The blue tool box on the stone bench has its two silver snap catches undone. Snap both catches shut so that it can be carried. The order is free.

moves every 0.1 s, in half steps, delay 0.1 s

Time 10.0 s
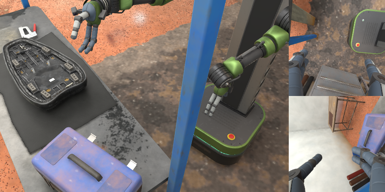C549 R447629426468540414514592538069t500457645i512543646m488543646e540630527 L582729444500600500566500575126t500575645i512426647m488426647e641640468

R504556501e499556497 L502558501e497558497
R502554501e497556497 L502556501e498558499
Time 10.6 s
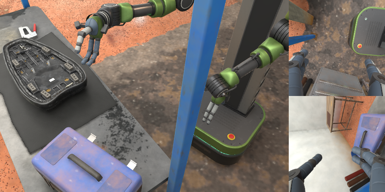C549 R447643426468540414513592538069t500457645i512543646m488543646e540643527 L582743444500600500566500575126t500575645i512426647m488426647e641654468

R504556501e499556497 L502556501e498558499
R502558501e499556497 L502560501e497558497
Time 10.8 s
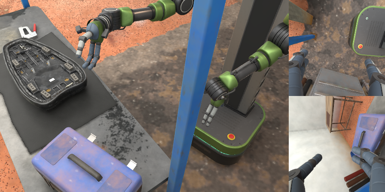C549 R447648426468540414513592538069t500457645i512543646m488543646e540648527 L582747444500600500566500575126t500575645i512426647m488426647e641658468

R502556501e497556497 L502558501e499558497
R502554501e497556497 L502556501e498558499
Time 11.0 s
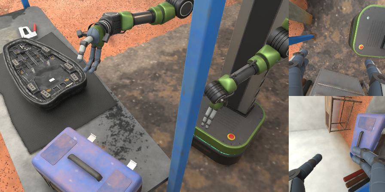C549 R447652426468540414513592538069t500457645i512543646m488543646e540652527 L582752444500600500566500575126t500575645i512426647m488426647e641663468

R504552501e499556497 L502554501e498558499
R504556501e499556497 L502558501e497556497
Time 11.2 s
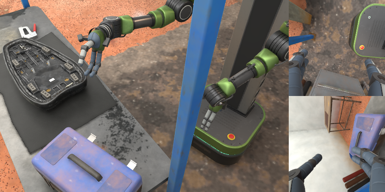C549 R447657426468540414513592538069t500457645i512543646m488543646e540657527 L582756444500600500566500575126t500575645i512426647m488426647e641667468

R504556501e499556497 L502558501e497556497
R503556499e499556497 L502558501e497556497
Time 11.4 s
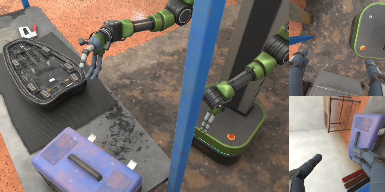C549 R447661426468540414513592538069t500457645i512543646m488543646e540661527 L582761444500600500566500575126t500575645i512426647m488426647e641672468

R503554499e497556497 L503554499e498558499
R502556501e499556497 L502558501e498558499
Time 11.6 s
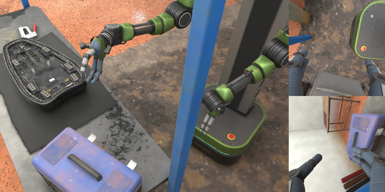C549 R447666426468540414513592538069t500457645i512543646m488543646e540666527 L582765444500600500566500575126t500575645i512426647m488426647e641676468

R502556501e499558497 L502556501e498558499
R504558501e498558499 L502560501e496558499
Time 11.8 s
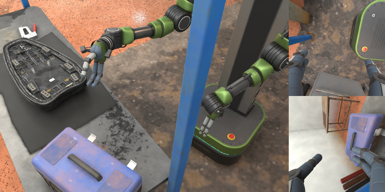C549 R447670425468540414513592538069t500457645i512543646m488543646e540670527 L582770444500600500566500575126t500575645i512426647m488426647e641681468

R504556501e499558497 L502556501e498558499
R504556501e499558497 L502558501e496558499
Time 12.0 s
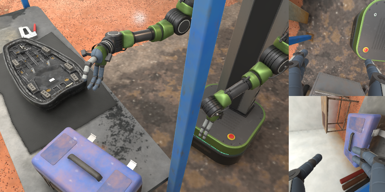C549 R447675425468540414513592538069t500457645i512543646m488543646e540675527 L582774444500600500566500575126t500575645i512426647m488426647e641685468

R502556501e499556497 L502558501e498558499
R502554501e499556497 L502556501e498558499
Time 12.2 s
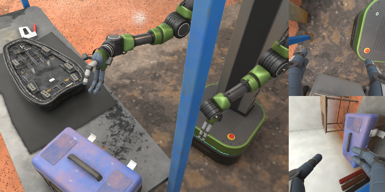C549 R447680425468540414513592538069t500457645i512543646m488543646e540679527 L582779444500600500566500575126t500575645i512426647m488426647e641690468

R502554501e499556497 L500554500e498558499
R502556501e499556497 L500556500e498558499
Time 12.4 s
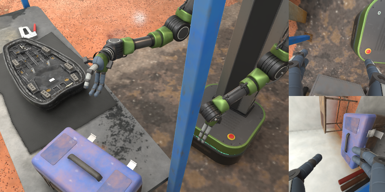C549 R447684425468540414513592538069t500457645i512543646m488543646e540684527 L582783444500600500566500575126t500575645i512426647m488426647e641694468

R502558501e499558497 L502560501e497558497
R502558501e499558497 L502560501e497558497
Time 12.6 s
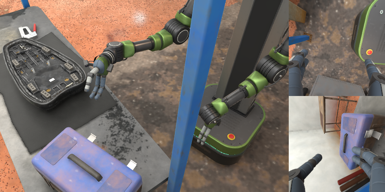C549 R447688425468540414513592538069t500457645i512543646m488543646e540689527 L582788444500600500566500575126t500575645i512426647m488426647e641699468

R502556501e499558497 L502558501e498558499
R502556501e498558499 L502558501e498558499
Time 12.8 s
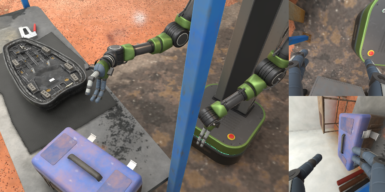C549 R447693425468540414513592538069t500457645i512543646m488543646e540693527 L582793444500600500566500575126t500575645i512426647m488426647e641704468

R504556501e498558499 L502556501e498558499
R504554501e498558499 L502556501e498558499
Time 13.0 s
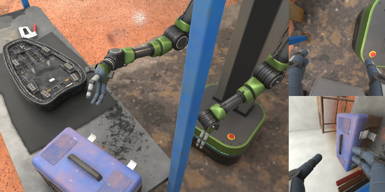C549 R447698425468540414513592538069t500457645i512543646m488543646e540698527 L582797444500600500566500575126t500575645i512426647m488426647e641708468

R504554501e499558497 L500554500e498558499
R502550501e499558497 L500552500e500560500
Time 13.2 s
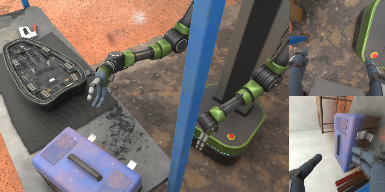C549 R447702426468540414513592538069t500457645i512543646m488543646e540702527 L582802444500600500566500575126t500575645i512426647m488426647e641713468

R502544501e497556497 L502546501e504560501
R502536501e497546497 L502538501e504550501
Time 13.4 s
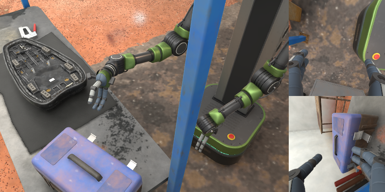C549 R447706426468540414514592538069t500457645i512543646m488543646e540707527 L582806444500600500566500575126t500575645i512426647m488426647e641717468

R502526501e499534497 L502528501e502536501
R502516501e499520497 L500518500e498522499
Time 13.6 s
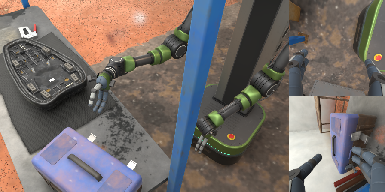C549 R447709425468540414513592538069t500457645i512543646m488543646e540710527 L582809444500600500566500575126t500575645i512426647m488426647e642721469

hold
R502504501
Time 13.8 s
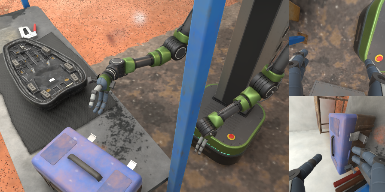C549 R447711425468540414513592538069t500457645i512543646m488543646e540712527 L582810444500600500566500575126t500575645i512426647m488426647e642722469

L502502501
hold
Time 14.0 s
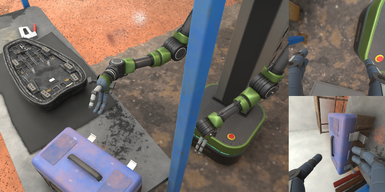C549 R447711425468540414513592538069t500457645i512543646m488543646e540712527 L582810444500600500566500575126t500575645i512426647m488426647e642722469

hold
hold
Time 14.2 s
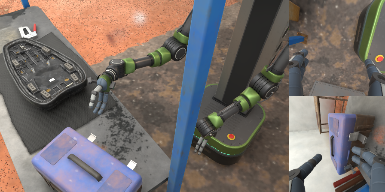C549 R447711425468540414513592538069t500457645i512543646m488543646e539712527 L582810444500600500566500575126t500575645i512426647m488426647e642723469

R502502501 L502504501
R502514501e498514499 L500516500e496514499
R502530501e498532499 L500532500e496532499
